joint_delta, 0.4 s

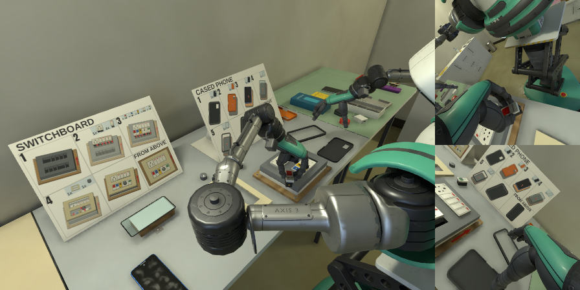R joints 128 84 -115 130 75 -56 31, 470 -248 124, 0 0 -100, 94 34 0, 96, tips 15 -12 123, 21 106 124, 4 106 125, -13 107 122, -28 104 102. L joints 89 56 -77 118 120 -81 -67, 361 105 112, -2 1 -100, 60 80 0, 17, tips 14 -29 124, 24 -60 126, 6 -62 125, -10 -41 57, -22 -41 51. Torso joints 180. Camera 17 612 633, 67 -47 -58, -59 -81 -2

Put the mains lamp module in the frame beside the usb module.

R498500498499498502500500t500500500i500500500m500500500r500500500l500500500 L520499465565340703875485t504478493i498512495m500509496r500498499l500500499 T501
